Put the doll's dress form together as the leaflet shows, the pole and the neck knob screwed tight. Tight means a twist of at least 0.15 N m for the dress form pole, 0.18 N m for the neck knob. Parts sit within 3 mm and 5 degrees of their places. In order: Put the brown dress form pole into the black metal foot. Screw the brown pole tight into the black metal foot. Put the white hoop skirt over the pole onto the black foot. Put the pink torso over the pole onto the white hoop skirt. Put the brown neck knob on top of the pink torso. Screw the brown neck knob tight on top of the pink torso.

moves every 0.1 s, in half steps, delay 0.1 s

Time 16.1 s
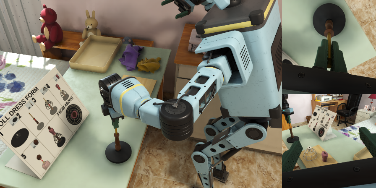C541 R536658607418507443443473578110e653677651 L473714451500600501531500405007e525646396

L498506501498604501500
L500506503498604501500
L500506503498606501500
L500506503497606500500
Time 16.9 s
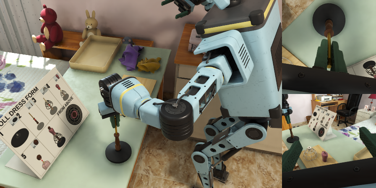C541 R536658607418507443443473578110e653677651 L473714451500600501405500469007e525646396

L501506502498606501500
L501506502498602501500
L501506502498604501500
L501506502498606501500
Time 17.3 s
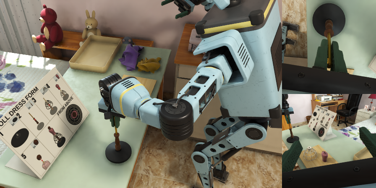C541 R536658607418507443443473578110e653677651 L473714451500600501411500546007e525646396

L501506502498604501500
L501506502498604501500
L503506500498604501500
L502506499498606501500
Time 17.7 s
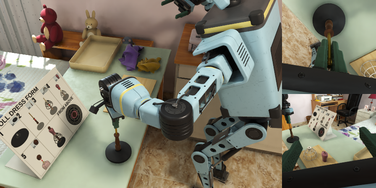C541 R536658607418507443443473578110e653677651 L473714451501600501469500595007e525646396

L500506500498606501500
L500506500498604501500
L502506499498598501515
L502506499498560501500
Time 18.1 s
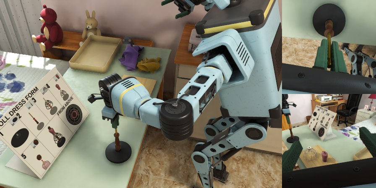C541 R536658607418507443443473578110e653677651 L473714451501600500545499589007e525646396

L501506502500522500500
hold
L500500500
hold
hold
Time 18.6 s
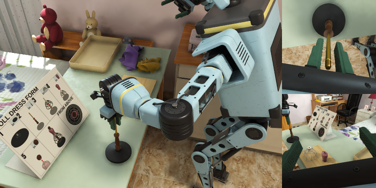C541 R536658607418507443443473578110e653677651 L473715451501600501561499579022e525646396

L500500500500454500500
L500498500500408500500
L500498500500392500500
L499500498501392502500
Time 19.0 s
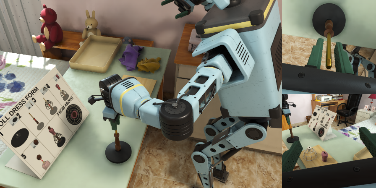C541 R536658607418507443443473578110e653677651 L473714451501600500521499598022e525646396

L499500498501392502500
L500500500500392500500
L501500502500392500500
L500500500500392500500
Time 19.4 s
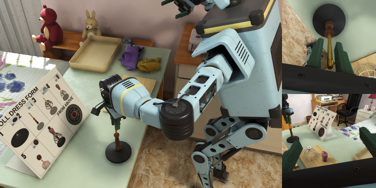C541 R536658607418507443443473578110e653677651 L473714451500600501442500581022e526646396

L500500500500394500500
L500500500500390500500
L500500500500392500500
L500500500500394500500
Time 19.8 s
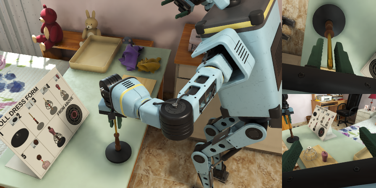C541 R536658607418507443443473578110e653677651 L473714451500600500401500512022e526646396

L498500501500392500500
L498498501500390500500
L500500500500390500500
L502500499501392502500
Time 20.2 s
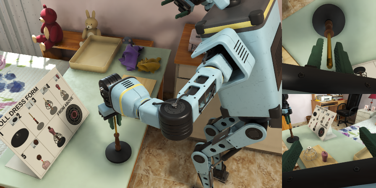C541 R536658607418507443443473578110e653677651 L473714451500600500424500435022e525646396

L500500500501392502500
L499498498500392500500
L500500500500392500500
L500500500500392500500
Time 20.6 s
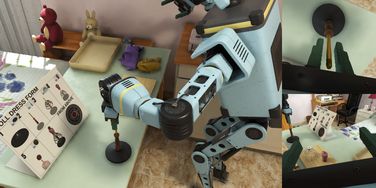C541 R536658607418507443443473578110e653677651 L473714451500600500496500400022e525646396

L500500500500392500500
L500500500501392502500
L500500500501392502500
L500500500500394500500
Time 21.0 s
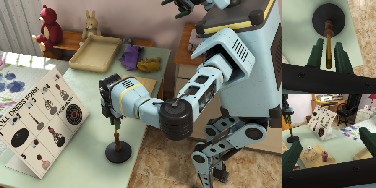C541 R536658607418507443443473578110e653677651 L473714451500600500571500430022e525646396

L500500500500392500500
L500500500500392500500
L499498498500392500500
L497498500500398500500
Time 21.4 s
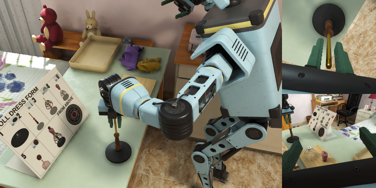C541 R536658607418507443443473578110e653677651 L473714451501600500600499505022e525646396

L498500501498438501500
L500502500498480501500
hold
L502500499500500500478
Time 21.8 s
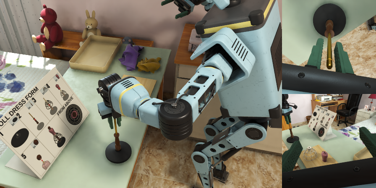C541 R535658607418507443443473578110e653677651 L473714451501600500591500542022e525646397

hold
hold
hold
L498500501500508500500
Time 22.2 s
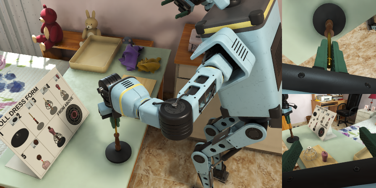C541 R536658607418507443443473578110e653677651 L473714451501600500591499542007e525646396

L498502501500546500500
L500502500500588500500
L500504500502606499500
L500504500502608499500
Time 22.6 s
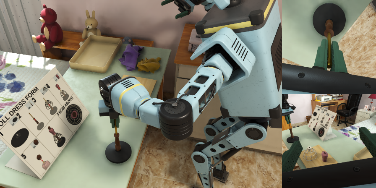C541 R536658607418507443443473578110e653677651 L473714451501600500600499498007e525646396

L500506500502608499500
L500506500500608497500
L500506500499608498500
L500506500500610497500
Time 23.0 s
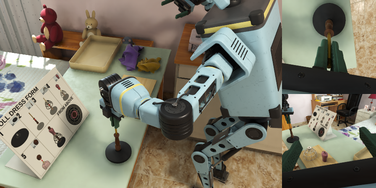C541 R536658607418507443443473578110e653677651 L473714451500600500566500425007e525646396

L500506500500606497500
L500506500499608498500
L500506500499610498500
L500506500499610498500
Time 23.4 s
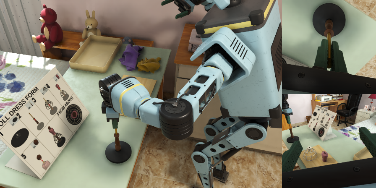C541 R536658607418507443443473578110e653677651 L473714451500600500490500401007e525646396

L500506500499608498500
L502506499499606498500
L500506497499608498500
L499506498499608498500
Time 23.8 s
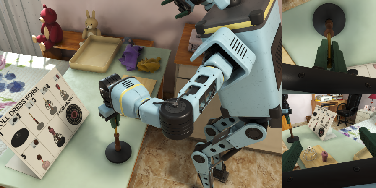C541 R536658607418507443443473578110e653677651 L473714451500600501420501440007e525645396

L500506500497608500500
L499506498497608500500
L499506498497610500500
L499506498497608500500
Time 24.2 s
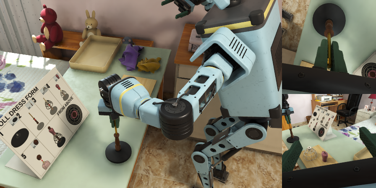C541 R536658607418507443443473578110e653677651 L473714451501600501402501519007e525646396

L499506498497608500500
L499506498498608501500
L499506498498608501500
L499506498498608501500
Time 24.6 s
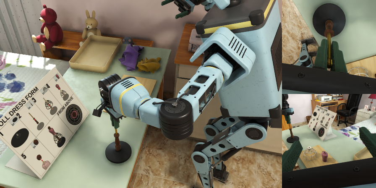C541 R536658607418507443443473578110e653677651 L473714451501600501447500585007e525646396

L499506498500608500500
L499506498500608500500
L499506498498610501500
L497506500500600500515
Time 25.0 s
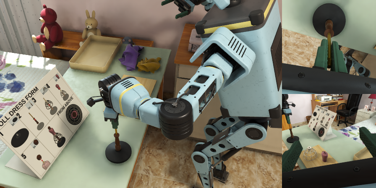C541 R536658607418507443443473578110e653677651 L473714451501600500527499596007e525646396

L497506500500562500500
L500504500498522501500
hold
hold
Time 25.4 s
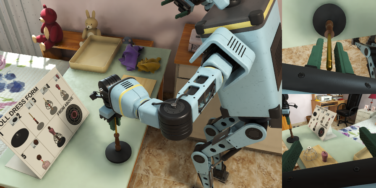C541 R535658607418507443443473578110e653677651 L473715451501600500561500579022e525646397

hold
hold
L500500500500454500500
L500500500500408500500
L498500501500392500500
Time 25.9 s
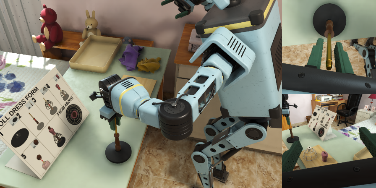C541 R535658607418507443443473578110e653677651 L473715451501600500549500587022e525646397

L500500500500392500500
L500500500500392500500
L500500500498394501500
L500500500498392501500
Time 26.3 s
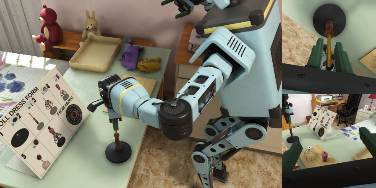C541 R536658607418507443443473578110e653677651 L473715451501600500470500595022e525646397

L500500500501390502500
L500498500501390502500
L500498500500392500500
L500500500500394500500
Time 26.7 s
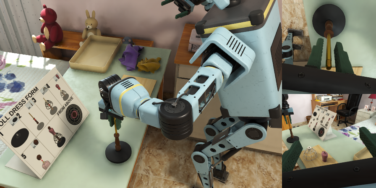C541 R536658607418507443443473578110e653677651 L473714451501600500409500542022e525646396

L500502500500392500500
L500500500500390500500
L500500500500392500500
L500500500500392500500
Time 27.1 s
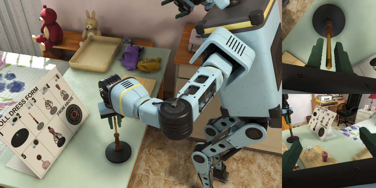C541 R536658607418507443443473578110e653677651 L473714451501600500407501462022e525646396

L498500501498392501500
L498498501500392500500
L500500500500392500500
L500500497500392500500
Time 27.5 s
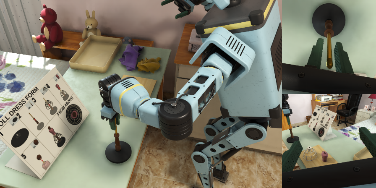C541 R536658607418507443443473578110e653677651 L473714451501600500466500406022e525646397

L500500500500392500500
L500500500500390500500
L500500500500392500500
L500498500498392501500
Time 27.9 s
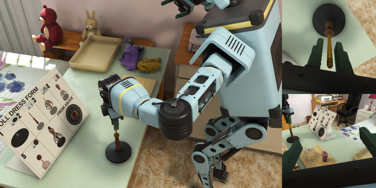C541 R536658607418507443443473578110e653677651 L473714451501600500546500411022e525646397

L500498500498392501500
L500500500500392500500
L500500500500392500500
L500500500498392501500
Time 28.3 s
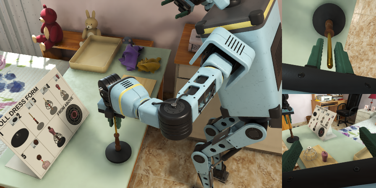C541 R536658607418507443443473578110e653677651 L473714451501600500593499464022e525646397

L500500500498400501500
L500500500501438502500
hold
hold
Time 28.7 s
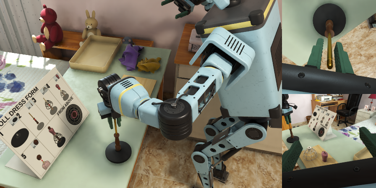C541 R535658607418507443443473578110e653677651 L473714451501600500592499540022e525646397

L500500500500500500478
hold
hold
hold
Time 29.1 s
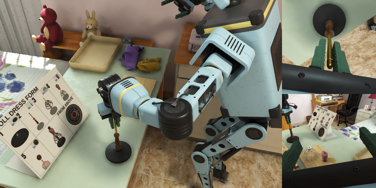C541 R536658607418507443443473578110e653677651 L473714451501600500591499542008e525646397

L497500500500508500500
L497502500500546500500
L497504500500588500500
L497504500500606500500
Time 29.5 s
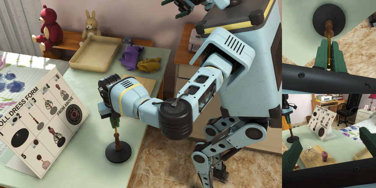C541 R536658607418507443443473578110e653677651 L473714451501600500596499528007e525646397

L497506500499608498500
L497506500499610498500
L499506498500610500500
L499506498500610500500
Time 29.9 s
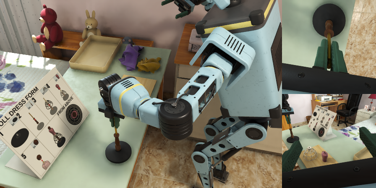C541 R536658607418507443443473578110e653677651 L473714451501600500586499449007e525646397

L497506500499610498500
L497506500499610498500
L497506500499610498500
L497506500499610498500
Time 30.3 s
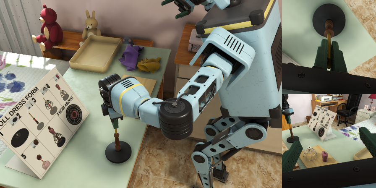C541 R536658607418507443443473578110e653677651 L473714451501600500521500402007e525646397

L497506500499610498500
L497506500499610498500
L499506498499610498500
L500506500499610498500
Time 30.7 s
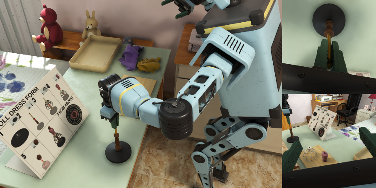C541 R536658607418507443443473578110e653677651 L473714451501600500442501418007e525646397

L498506501499610498500
L497506500499612498500
L499506498499610498500
L500506500500608500500
